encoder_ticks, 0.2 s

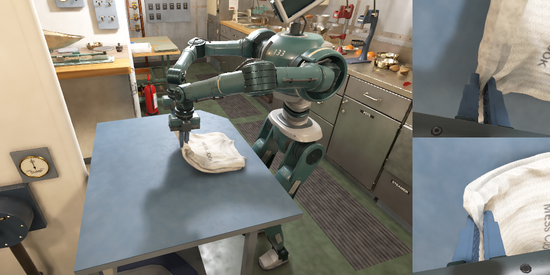R joints 89 26 -99 88 -93 79 -28, 506 -95 955, 6 0 -100, -100 -1 -6, 7. L joints 102 22 -118 88 -80 65 152, 508 97 956, 6 -1 -100, -100 -1 -6, 7. Torso joints 446. Base. Camera 652 917 1490, -24 -82 -52, -96 28 0
3060,2343,921,3045,985,2945,1727,7,3211,2302,704,3048,1136,2793,3777,7,446,0,0,2048

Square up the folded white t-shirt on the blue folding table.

3047,2328,917,3004,976,2933,1704,5,3189,2286,705,3001,1134,2786,3753,5,446,0,0,2048
